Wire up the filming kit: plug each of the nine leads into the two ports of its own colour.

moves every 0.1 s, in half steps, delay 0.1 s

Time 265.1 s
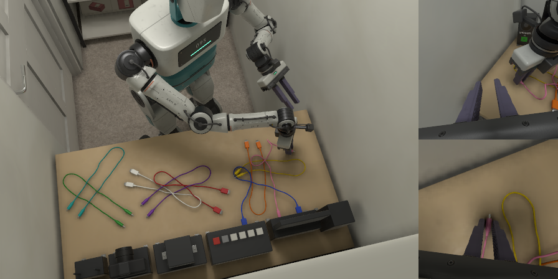C568 R605859387529595490467500406018e510803393 L605829424564550441433499426028e583835524

hold
hold
hold
hold
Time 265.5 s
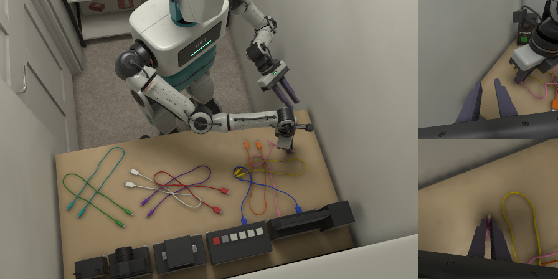C568 R605859387529595490467500406010e510803393 L605829424564550441433499426028e583835524

R498490500
R494476501
R490450503
R484432500500502500500
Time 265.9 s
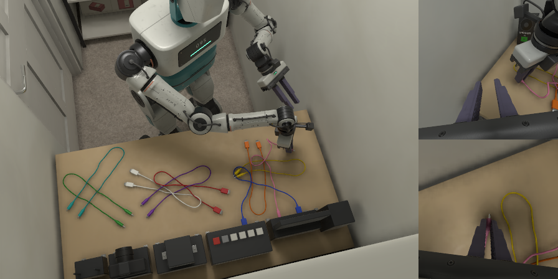C568 R604854387529595490467500406010e509802392 L605829424564550441433499426028e583835524

R468438488500508502500
R450458472500512502500
R429480449500520500500e448520446
R410494433502526502500e434528442
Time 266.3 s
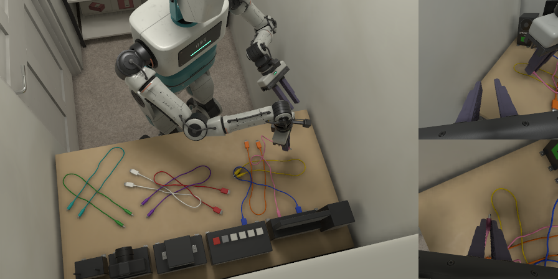C568 R593844381529595486458500409010e503803383 L605829424564550441433499426028e583835524

R401502424502528502500e426530445
R399502423500530502500e423526450
R397502423500530502500
R395502423500530502500
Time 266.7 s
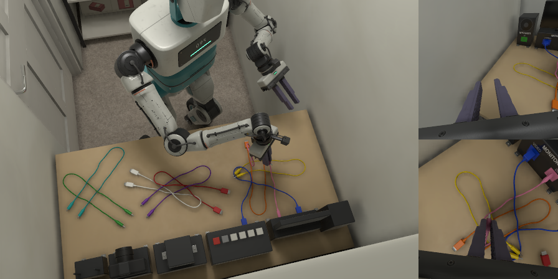C568 R571843364525595481439500420010e486809372 L605829424564550441433499426028e583835524

R395502421502532502500
R397502421502532502500
R397502423500530502500
R397500423498530502500e417490471
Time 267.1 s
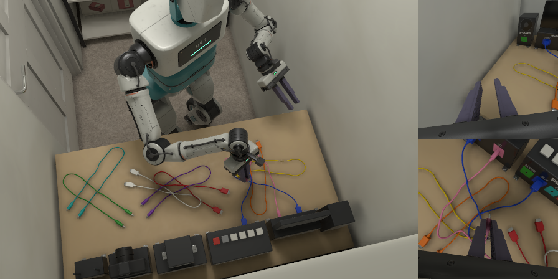C568 R548844347520595477422501437010e468812365 L605829424564550441433499426028e583835524

R397500423500530502500e413478469
R397500423502530502500e416482479
R397500425500530502500e424488488
R399500425500530502500
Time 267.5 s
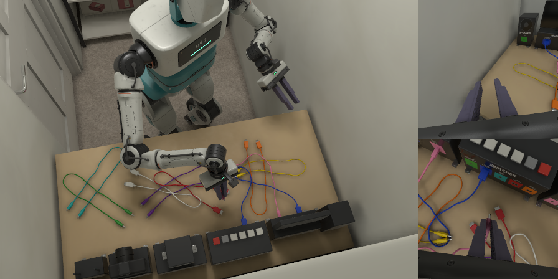C568 R526844330513595473410500456010e449809360 L605829424564550441433499426028e583835524

R401500424500530502500
R408506430500528500500
R431522439500520500500
R456536445500514502500
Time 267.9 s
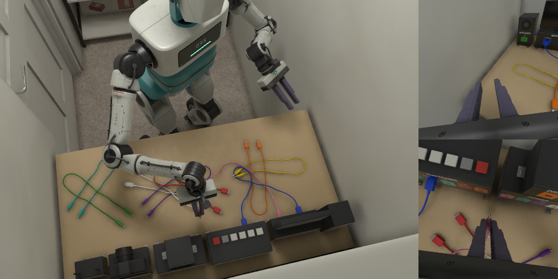C568 R507846314508596472403500475010e436807360 L605829424564550441433499426028e583835524

R480532456
R498518468498502500500
R504508483
R501502494
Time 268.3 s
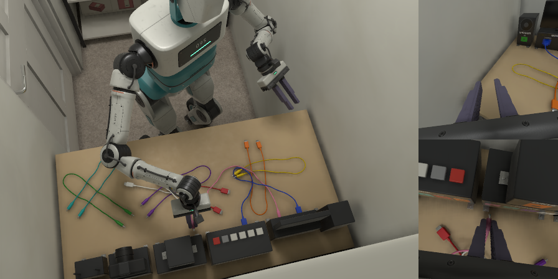C568 R505851307506596471402500478010e437807360 L605829424564550441433499426028e583835524

hold
hold
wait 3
R502500498
R501500494
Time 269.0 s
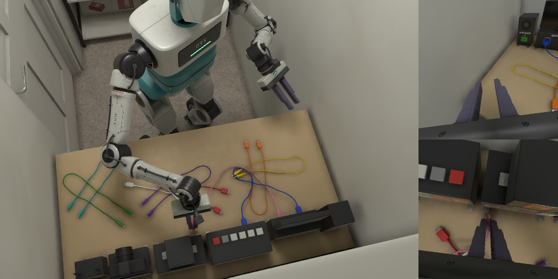C568 R505851307506596471402500478010e437807360 L605829424564550441433499426028e583835524

R501500490
R498502486502502500500
R500502486
R502500486
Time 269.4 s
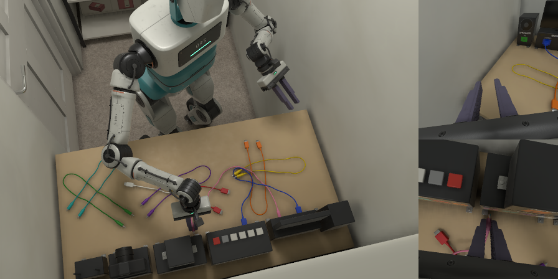C568 R504851305506596472402500479010e438807360 L605829424564550441433499426028e583835524

R504498485
R502500484
R504500483
R504500481498500498500
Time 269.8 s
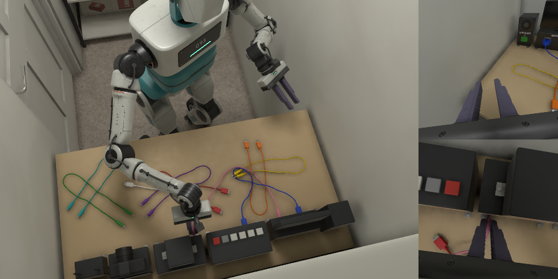C568 R505851302506596473402500479010e441806359 L605829424564550441433499426028e583835524

R505500477
R506498473
R506498473
R505498477
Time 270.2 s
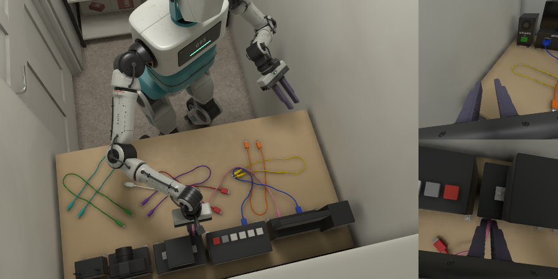C568 R505851300505597475402500479010e443805359 L605829424564550441433499426028e583835524

hold
hold
hold
R504498485
R501498492
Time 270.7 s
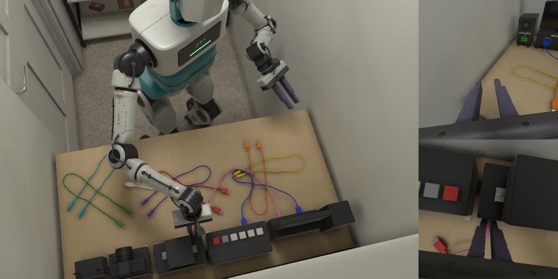C568 R505851300505597475402500479010e443806359 L605829424564550441433499426028e583835524

R502500498494500497500
R500500502
hold
hold
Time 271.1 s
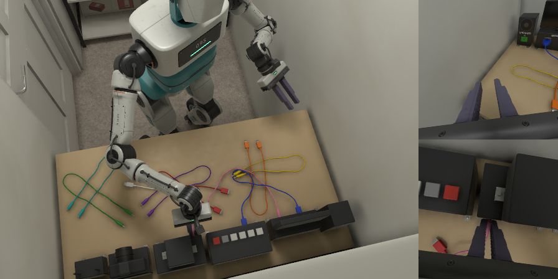C568 R505851300506596472402500479010e441806359 L605829423564550442433499426028e583835524

hold
R501500504502500500510
R501500504502500500509
hold
hold
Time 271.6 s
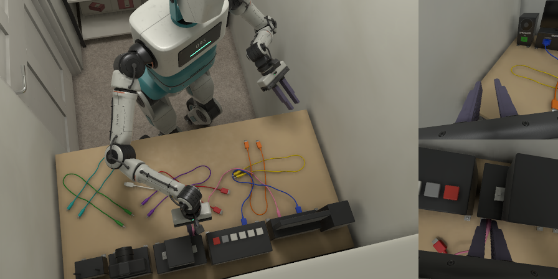C568 R505851300506596472402500479010e441806359 L605829423564550441433499426028e583835524

hold
hold
R498496500
R498488502
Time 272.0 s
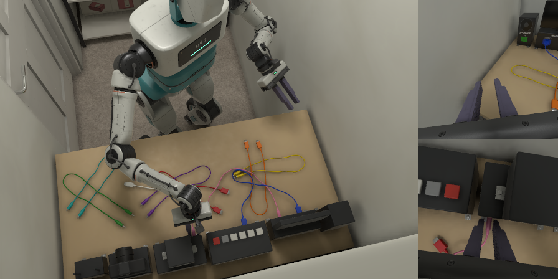C568 R505851301506596472402500479019e440806359 L605829424564550441433499426028e583835524

R499470506
R500450512500498500500
R507448521498488500500
R520462528498476500500
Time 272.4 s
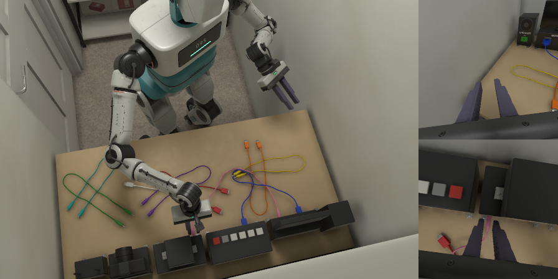C568 R505843303507596472403501477019e440804358 L605829424564550441433499426028e583835524

R535480536500460500504
R550498546500444500500
R559508553500436500507e502500500
R564510556500432500500
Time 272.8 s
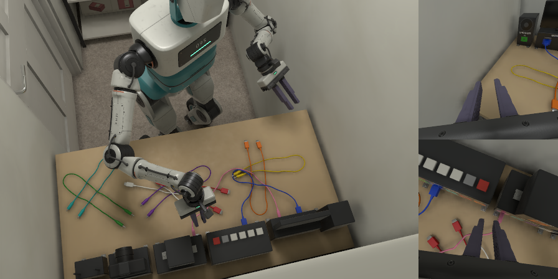C568 R514840312516596475416500445019e440804358 L605829424564550441433499426028e583835524

R559508551500436498508
R548508544500446498500
R533506532500462498500
R520502517500478498500
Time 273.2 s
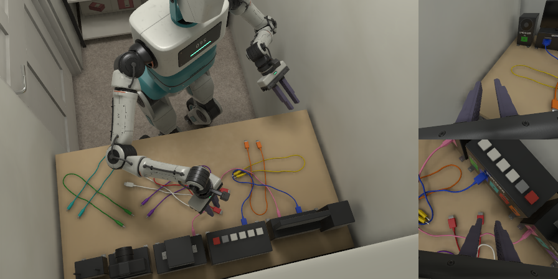C568 R526842322526595484448500415027e443804358 L605829424564550441433499426028e583835524

R509502507500490500500
R502500502
hold
hold
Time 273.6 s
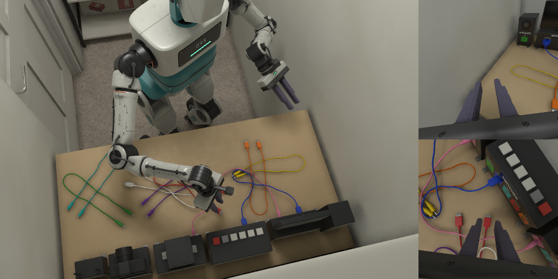C568 R527842324527595486454500411027e444804358 L605829424564550441433499426028e583835524

hold
hold
R498500498
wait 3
R502506500
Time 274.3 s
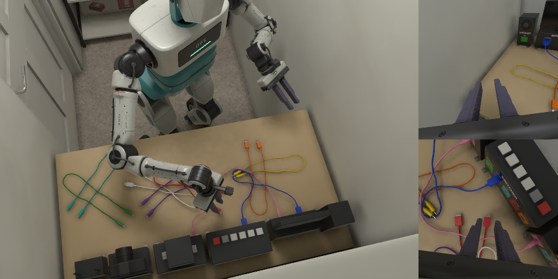C568 R527842324527595486454500411027e443804358 L605829424564550441433499426028e583835524

R504516499
R504538499
R502558500
R500566502
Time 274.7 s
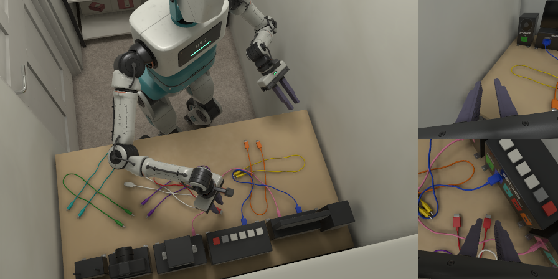C568 R528849323527595486454500411027e443807359 L605829424564550441433499426028e583835524

R500562502
R500544500
R500522500
R500508500
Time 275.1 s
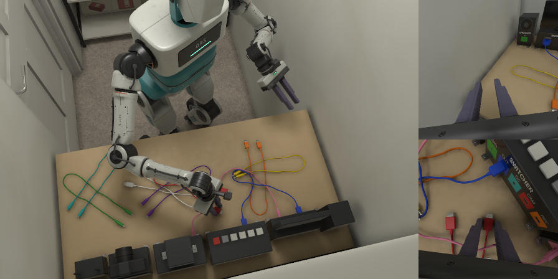C568 R528859324527595486454500411027e442811361 L605829424564550441433499426028e583835524

hold
hold
R500500500500500500473
hold
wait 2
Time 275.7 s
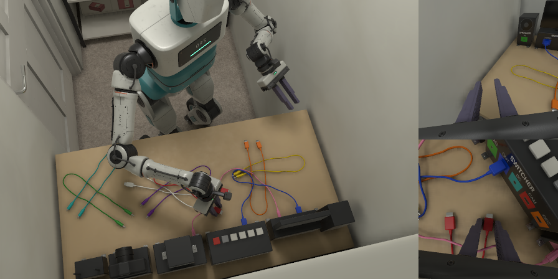C568 R528859324527595486454500411019e442811361 L605829424564550441433499426028e583835524

hold
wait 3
R498488500
R496474503
R493448505500502500500
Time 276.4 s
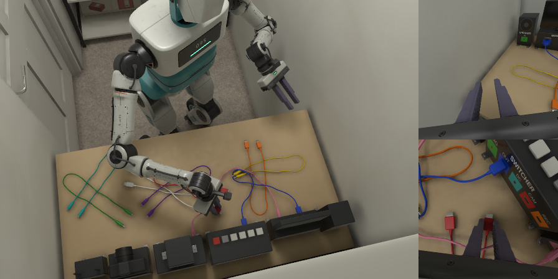C568 R528858324527595486454500411019e441810361 L605829424564550441433499426028e583835524

R489432506500506500500
R492440499502518500500
R499460492502534500500
R508480487500554500500
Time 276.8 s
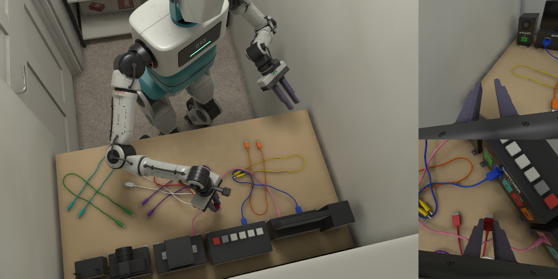C568 R526845324526595484445501417019e443807359 L605829424564550441433499426028e583835524

R512494484500570500500
R514502482500576500500
R513504480500572500500
R511520476500556500500
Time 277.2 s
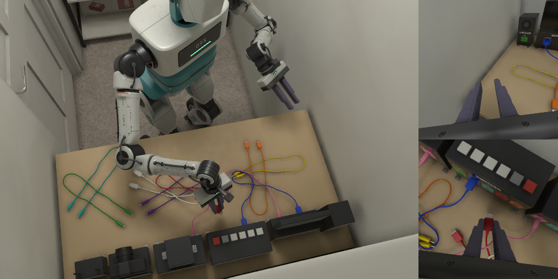C568 R528844320514595473411501455019e454808360 L605829424564550442433499426028e583835524

R508534473500540500500
R508532471500522500500
R506520471
R504510483
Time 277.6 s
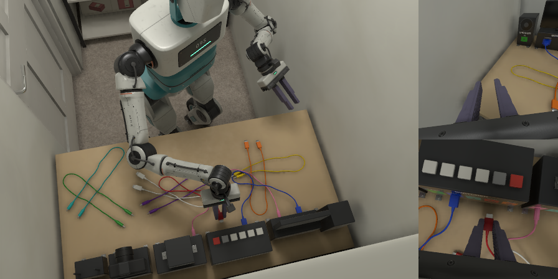C568 R530850314507595471402500479019e460808361 L605829424564550441433499426028e583835524

R501504494
R500500498498500500500
hold
hold
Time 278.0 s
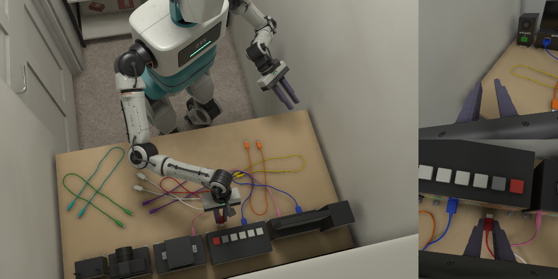C568 R531851313507595470402500479019e460808361 L605829424564550441433499426028e583835524

R502500498
R501500496
R503498492
R502498488502500500500
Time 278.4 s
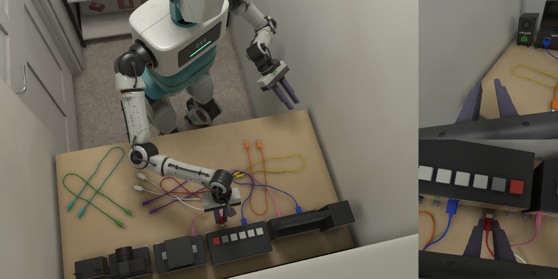C568 R531851312507595470402500479019e461808361 L605829424564550441433499426028e583835524

R504498485
R504498485
R504500485
R504500483
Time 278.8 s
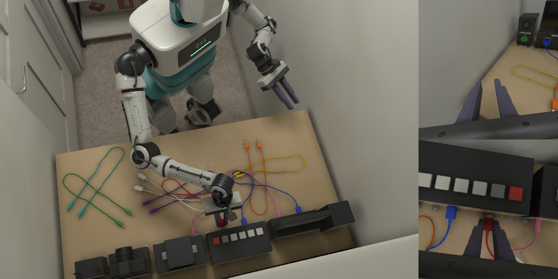C568 R532851309507596471402500479019e463806361 L605829424564550441433499426028e583835524

R504498483
R504498481
R505498475
R504498473
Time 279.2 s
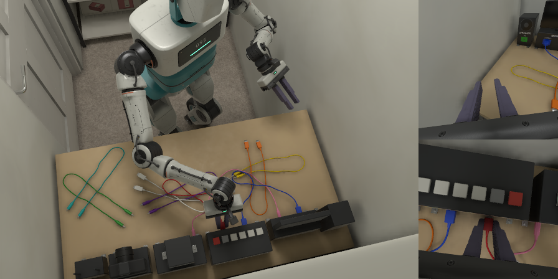C568 R532851307506596473402500479019e465805360 L605829424564550441433499426028e583835524

R505496477
R505496475
hold
hold
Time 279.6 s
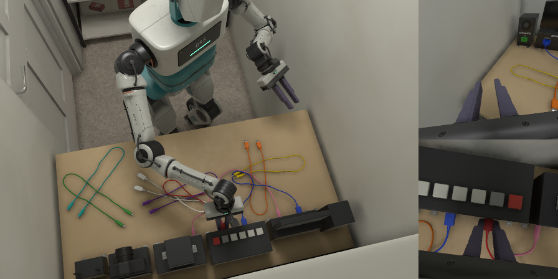C568 R532851306505596474402500479019e466804360 L605829424564550441433499426028e583835524

R502498484
R501498492
R500500498
R498500502
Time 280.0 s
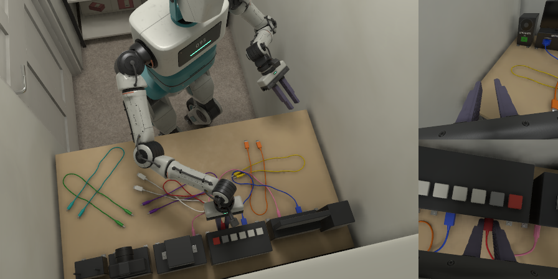C568 R532851306506596472402500479019e464805360 L605829424564550441433499426028e583835524

hold
hold
R498498502500500502510
R499498504500500502509
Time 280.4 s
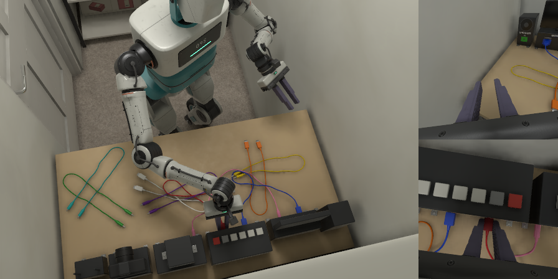C568 R532851306507595471402500479019e464806360 L605829423564550441433499426028e583835524

hold
hold
hold
R500490502e496492497
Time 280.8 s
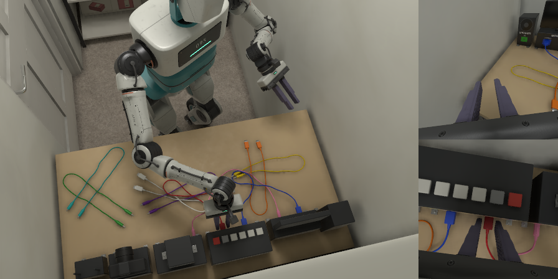C568 R532850307506595471402500478028e464806361 L605829424564550441433499426028e583835524

R499476506e495486495
R498454514500496500500
R499440524500488498500
R501456540500472500500
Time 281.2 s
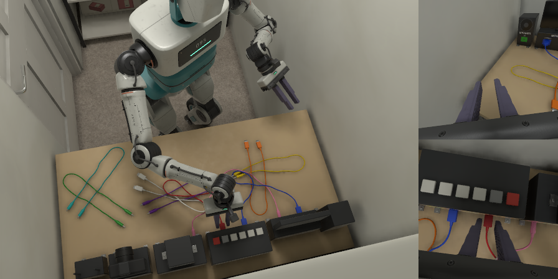C568 R532843309507595471403500476028e462803359 L605829424564550441433499426028e583835524

R505482554500452500500
R509500567500434500500
R510504575500424500500
R509508580502422502500
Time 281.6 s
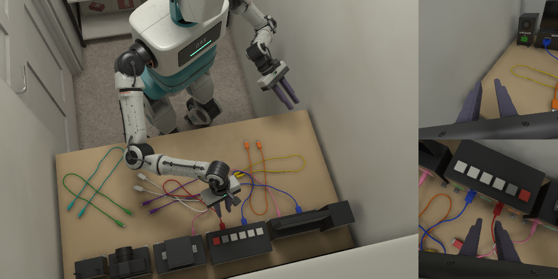C568 R533839322518595475420500440028e453805359 L605829424564550441433499426028e583835524

R509510580502422502500
R508510576502428500500
R506506564502440500500
R504504542500460500500
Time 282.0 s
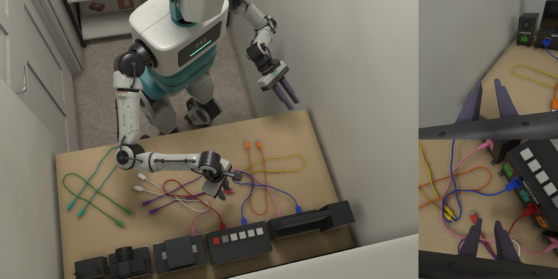C568 R535841339528595489464500407028e448807360 L605829424564550441433499426028e583835524

R501502520500478500500
R499502508
R500500502
hold
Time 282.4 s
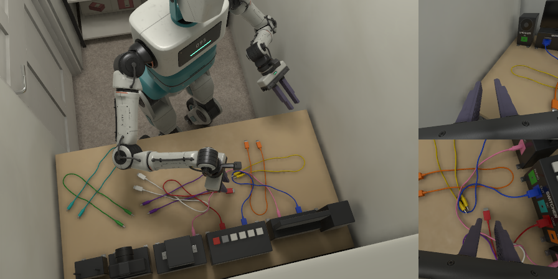C568 R535842343530595493478500402028e447807360 L605829424564550441433499426028e583835524

hold
R504500497500494500500
R510502499500484500500
R520506499500470498500
R524514497500462498500
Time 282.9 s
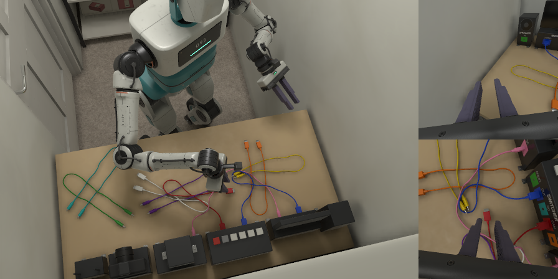C568 R536842343530595496487500401028e449807359 L605829424564550441433499426028e583835524

R520536497500468500500
R514556500500478500500
R506566499500490500500
R500562498
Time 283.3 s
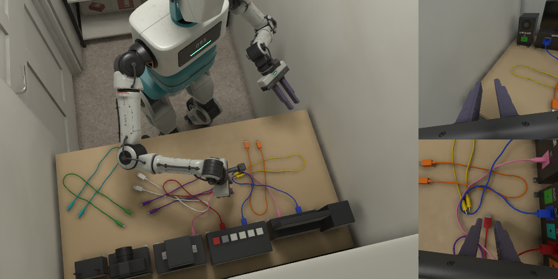C568 R540851343531595503508500400028e450810361 L605829424564550441433499426028e583835524

R500544500
R500524500500500500472
hold
R500502500
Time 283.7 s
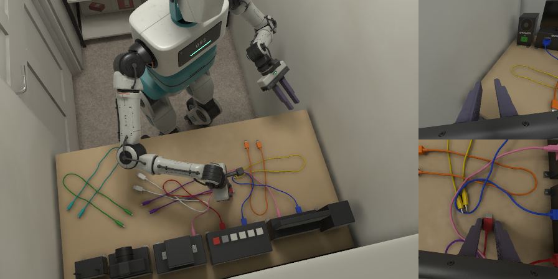C568 R540859343531595503509501400026e450812362 L605829424564550441433499426028e583835524

hold
hold
hold
R498488500
R494472501
